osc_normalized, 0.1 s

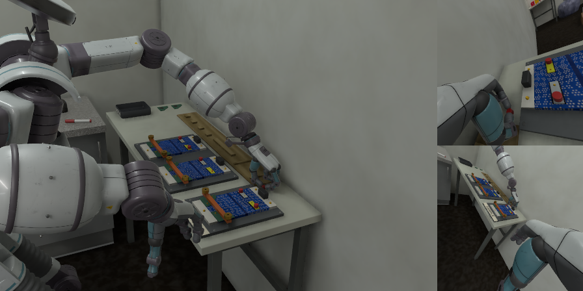R 297 -532 195, 0 0 -100, 83 56 0, 119, tips 21 -14 152, 30 130 154, 6 130 155. L 816 -76 -10, 1 -1 -100, -53 85 -1, 2, tips 24 -41 132, 27 -72 135, 9 -54 83. Base. Camera 41 -1286 824, 39 82 -42, 91 -42 2

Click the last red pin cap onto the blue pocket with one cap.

[0.000, 0.000, 0.000, 0.000, 0.000, 0.000, -1.00, 0.000, 0.000, 0.000, 0.000, 0.000, 0.000, 0.000, 0.000, 0.000, 0.000, 0.000, 0.058, 0.000, 0.000, 0.000, 0.99, 0.000, 0.000, 0.000, 0.000, 0.000, 0.000, 0.000, 0.000, 0.000, 0.000, 0.000, 0.000]
